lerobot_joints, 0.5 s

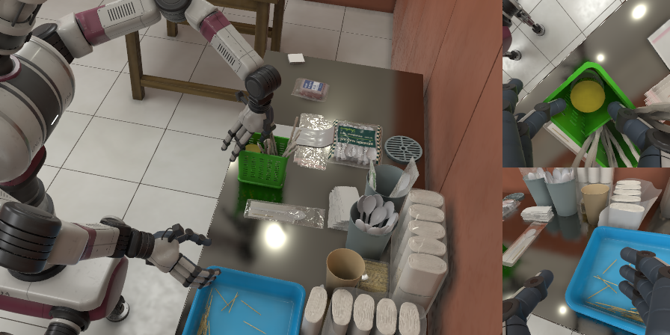R joints 125 33 28 127 -7 54 43, 600 -147 143, 83 30 -47, 34 -94 0, 81, tips 0 -50 145, 23 49 147, 0 49 146, -23 48 146. L joints 122 29 43 76 -60 -70 -105, 626 279 136, -8 7 -99, 72 69 0, 50, tips 0 35 144, 23 -81 144, 0 -32 146, -23 -81 144. Torso joints 184. Camera 802 -919 1272, -10 69 -72, 98 19 5
{"right_j1.pos": 125.2, "right_j2.pos": 32.9, "right_j3.pos": 28.2, "right_j4.pos": 127.4, "right_j5.pos": -7.1, "right_j6.pos": 53.8, "right_j7.pos": 43.3, "right_grip.pos": 64, "right_thumb_x.pos": 0.0, "right_thumb_y.pos": -50.1, "right_thumb_z.pos": 145.1, "right_index_x.pos": 23.0, "right_index_y.pos": 48.9, "right_index_z.pos": 146.6, "right_middle_x.pos": 0.0, "right_middle_y.pos": 48.6, "right_middle_z.pos": 146.3, "right_ring_x.pos": -23.0, "right_ring_y.pos": 48.4, "right_ring_z.pos": 146.2, "left_j1.pos": 121.6, "left_j2.pos": 28.9, "left_j3.pos": 43.3, "left_j4.pos": 75.6, "left_j5.pos": -60.0, "left_j6.pos": -70.5, "left_j7.pos": -104.7, "left_grip.pos": 40, "left_thumb_x.pos": 0.0, "left_thumb_y.pos": 35.5, "left_thumb_z.pos": 144.5, "left_index_x.pos": 23.0, "left_index_y.pos": -80.8, "left_index_z.pos": 143.6, "left_middle_x.pos": 0.0, "left_middle_y.pos": -32.3, "left_middle_z.pos": 146.3, "left_ring_x.pos": -23.0, "left_ring_y.pos": -80.9, "left_ring_z.pos": 143.7, "t1.pos": 184.0}

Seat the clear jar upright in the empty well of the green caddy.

{"right_j1.pos": 125.2, "right_j2.pos": 32.9, "right_j3.pos": 28.2, "right_j4.pos": 127.4, "right_j5.pos": -7.1, "right_j6.pos": 53.9, "right_j7.pos": 43.3, "right_grip.pos": 65, "right_thumb_x.pos": 0.0, "right_thumb_y.pos": -50.6, "right_thumb_z.pos": 145.1, "right_index_x.pos": 23.0, "right_index_y.pos": 49.3, "right_index_z.pos": 146.5, "right_middle_x.pos": 0.0, "right_middle_y.pos": 48.9, "right_middle_z.pos": 146.3, "right_ring_x.pos": -23.0, "right_ring_y.pos": 48.7, "right_ring_z.pos": 146.2, "left_j1.pos": 123.0, "left_j2.pos": 29.1, "left_j3.pos": 43.4, "left_j4.pos": 75.9, "left_j5.pos": -59.4, "left_j6.pos": -71.6, "left_j7.pos": -104.8, "left_grip.pos": 49, "left_thumb_x.pos": 0.0, "left_thumb_y.pos": 41.8, "left_thumb_z.pos": 145.4, "left_index_x.pos": 23.0, "left_index_y.pos": -80.9, "left_index_z.pos": 143.6, "left_middle_x.pos": 0.0, "left_middle_y.pos": -38.3, "left_middle_z.pos": 146.3, "left_ring_x.pos": -23.0, "left_ring_y.pos": -81.0, "left_ring_z.pos": 143.7, "t1.pos": 184.0}
